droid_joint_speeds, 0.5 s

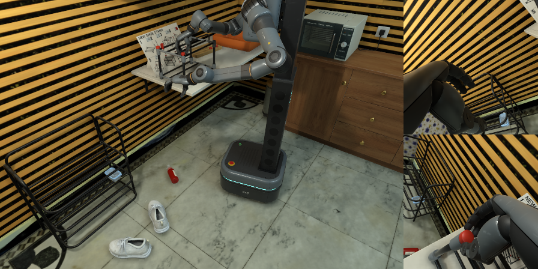R joints 38 17 -58 110 12 -89 59, 504 83 1040, 0 1 -100, 97 26 0, 21, tips 16 27 123, 25 65 125, 6 63 124, -14 57 121. L joints -47 47 3 123 6 -12 39, 398 418 955, 40 -1 -92, -92 1 -40, 60, tips 17 -9 124, 27 -85 125, 6 -85 125, -16 -85 121. Torso joints 783. Base. Camera -220 1557 1642, 31 -74 -60, -93 -37 -2

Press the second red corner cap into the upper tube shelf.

[0.00, 0.00, 0.00, 0.00, 0.00, 0.00, 0.00, 0.58, 0.000, -0.017, 0.000, 0.002, 0.019, 0.000, 0.000, 0.023, 0.000, -0.003, 0.033, 0.000, 0.00, 0.00, 0.00, 0.00, 0.00, 0.00, 0.00, 0.37, 0.000, 0.000, 0.000, 0.000, 0.000, 0.000, 0.000, 0.000, 0.000, 0.000, 0.000, 0.000, 0.000, 0.000, 0.000, 0.000]
